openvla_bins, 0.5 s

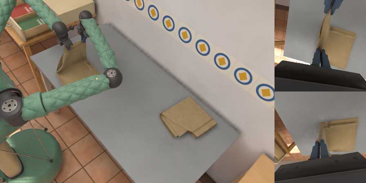R -391 -370 1724, -26 56 78, 66 69 -28, 6. L -482 -307 1662, -1 39 92, 66 70 -28, 5. Base. Camera 1389, 9 -61 -79

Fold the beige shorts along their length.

131 130 126 128 127 129 8 131 130 126 129 128 128 6 128 128 128
